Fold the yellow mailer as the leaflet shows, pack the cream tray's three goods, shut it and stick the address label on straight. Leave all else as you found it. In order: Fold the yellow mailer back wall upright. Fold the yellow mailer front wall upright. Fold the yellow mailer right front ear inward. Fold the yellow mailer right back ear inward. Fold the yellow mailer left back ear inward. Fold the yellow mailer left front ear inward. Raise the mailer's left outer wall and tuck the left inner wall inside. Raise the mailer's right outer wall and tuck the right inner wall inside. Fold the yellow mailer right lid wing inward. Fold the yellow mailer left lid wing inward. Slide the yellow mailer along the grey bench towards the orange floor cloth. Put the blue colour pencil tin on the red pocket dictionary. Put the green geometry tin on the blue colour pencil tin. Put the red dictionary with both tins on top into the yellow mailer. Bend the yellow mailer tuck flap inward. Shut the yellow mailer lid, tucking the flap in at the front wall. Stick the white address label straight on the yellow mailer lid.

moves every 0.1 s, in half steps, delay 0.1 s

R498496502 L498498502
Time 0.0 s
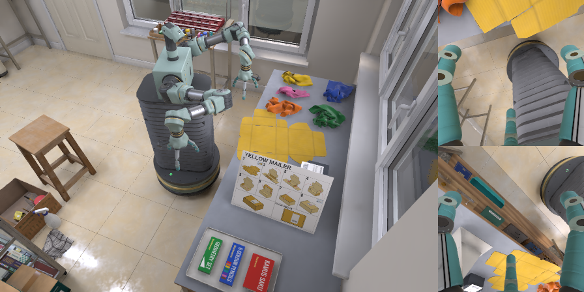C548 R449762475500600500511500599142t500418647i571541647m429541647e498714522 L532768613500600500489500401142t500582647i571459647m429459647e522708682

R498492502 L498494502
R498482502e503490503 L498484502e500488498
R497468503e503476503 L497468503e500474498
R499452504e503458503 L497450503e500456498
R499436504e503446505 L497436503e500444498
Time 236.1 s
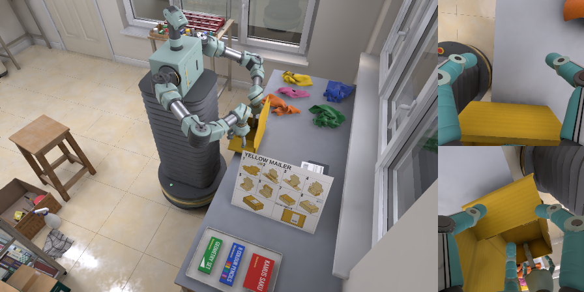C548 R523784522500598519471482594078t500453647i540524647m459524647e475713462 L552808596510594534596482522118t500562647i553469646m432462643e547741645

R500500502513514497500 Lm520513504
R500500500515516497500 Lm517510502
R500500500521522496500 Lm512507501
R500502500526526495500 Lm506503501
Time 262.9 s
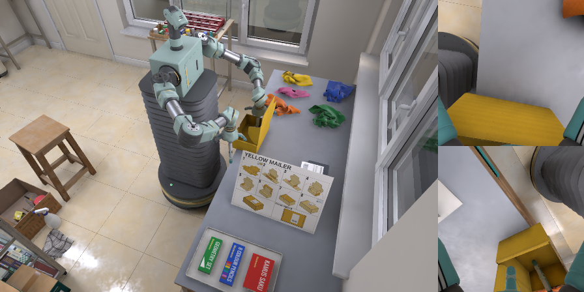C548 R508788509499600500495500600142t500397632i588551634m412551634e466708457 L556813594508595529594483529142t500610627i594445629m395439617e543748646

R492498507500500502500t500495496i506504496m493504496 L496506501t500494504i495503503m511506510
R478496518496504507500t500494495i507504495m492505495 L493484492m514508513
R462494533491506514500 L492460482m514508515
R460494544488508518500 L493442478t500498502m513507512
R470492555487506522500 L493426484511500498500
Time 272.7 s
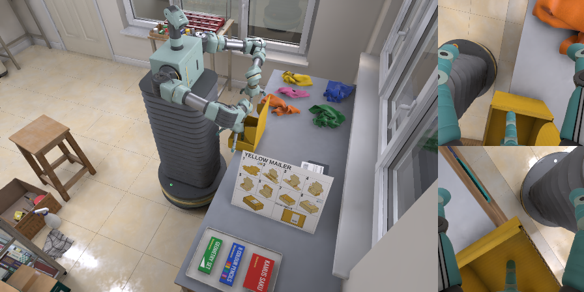C548 R509803535469592478488519597142t500408641i578545642m421545641e503714492 L543784607505594534593483533142t500586643i570459646m428458645e552721655

R493490474494476509500t500506502i493496503m507496503 L480564471522490495500e493544419
R493490466492472510500t500499500i504502498m497502499 L490592490
R494492462492472510500 L496602501502498498500
R493498459492476508500 L501582513
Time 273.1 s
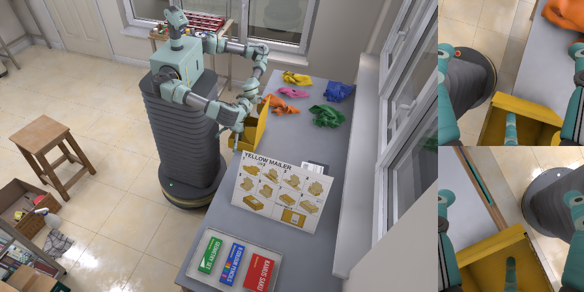C548 R509801532468590471475521594142t500412643i573542644m426542644e504712493 L539791601504587549590475536142t500589642i577456642m423456642e553723639

R491502457492482507500m499501499 L506554520
R487502458 L510524527
R484500462 L512506531
L507498526
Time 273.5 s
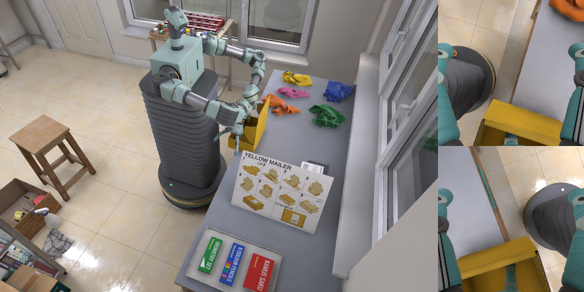C548 R508802525468587464463524590142t500410642i578545643m423545642e503712492 L540802603504587549590475537142t500589642i577455642m422455642e550732641

R492498488 L501496515
R501498494 L503498503m502502502
R510498492m502497502 L511498494
R529498482m503497502 L528498484m504503503e496512489
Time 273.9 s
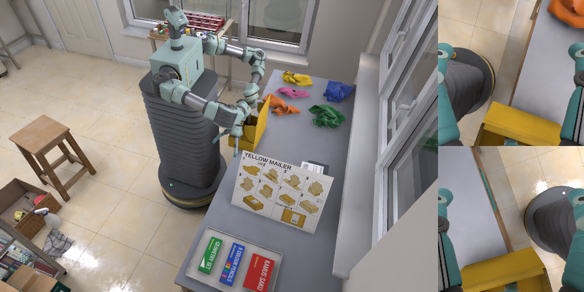C548 R507802522468587463462524590142t500410642i578545643m420547640e502712490 L541802606504587548590475537142t500590642i577455642m419453640e550732644

R545498471500500500500m504496503 L542498475500498500500m505504503
R562500460 L557498465m505504503
R571500456500498500500m505495503 L566498461m505505503
R576500451 L573498459500496498500m504505503
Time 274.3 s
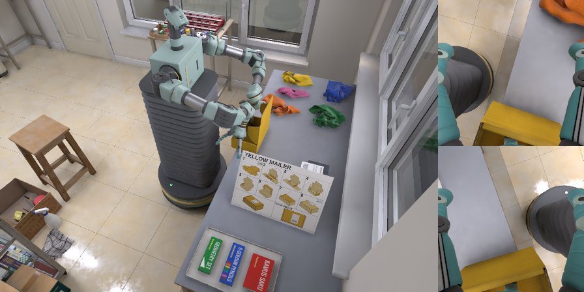C548 R513802519468587463462524590142t500410642i578545643m420547640e501712489 L547802603504588548590476537142t500590642i577455642m421453641e550734642

R576498451m505494504 L573496457
R570498454498498500500m505494504 L566496461m504506503
R560498462 L556496467m505506504
R543498473m506493504 L542498478
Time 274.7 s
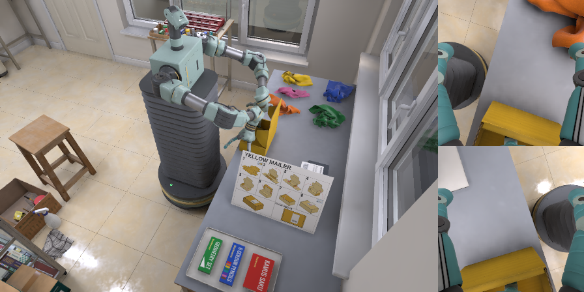C548 R525802512468587464461523589142t500410642i578545643m421547641e502713490 L558802596503588548589476538142t500590642i577455642m421454641e550734636

R527498481 L527496488m506506504
R513498488m506493504
Rm506493504 Lm507507504
Rm507492504
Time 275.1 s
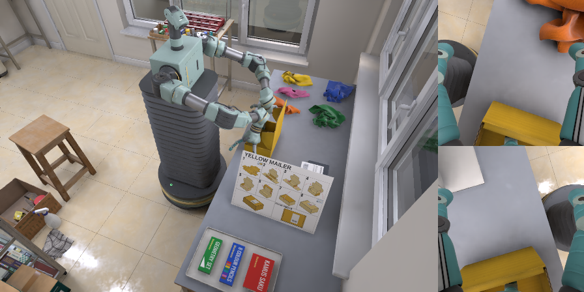C548 R531802509468587463461523589142t500410642i578545643m421546641e502714491 L563802593503588548589476539142t500590642i577455642m420454641e549734632

R498500498498500500500
Lm508507505
Rm508493505 Lm509507505
R496498499
Rm508493505 Lm510508505
Rm509493505 B502502500
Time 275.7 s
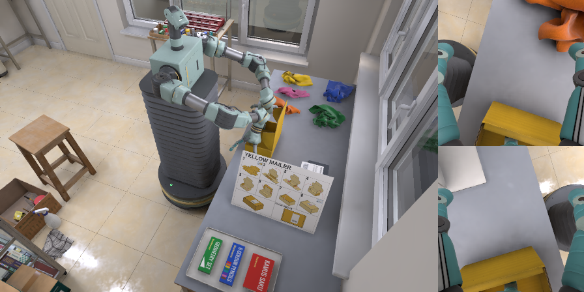C548 R531802508469588463460523589142t500410642i578545643m421545641e502715491 L563802593503588548589476538142t500590642i577455642m420454641e549734632

Lm510508505 B503503500
Rm509492505 B504504500
Rm510492505 B504505500
L501498504m510508505 B506507500
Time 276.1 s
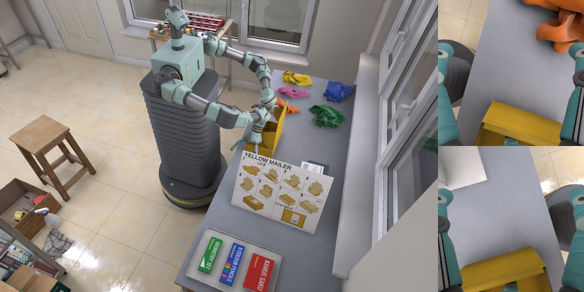C548 R533802509469588463460523589142t500410642i578545643m421546641e503714492 L565802593503588548589476538142t500590642i577455642m421455641e550734633

Rm510492505 L501498504502498498500 B506507500
Lm510508506 B507507500
Rm509491505 B507508500
Lm510508506 B508508500
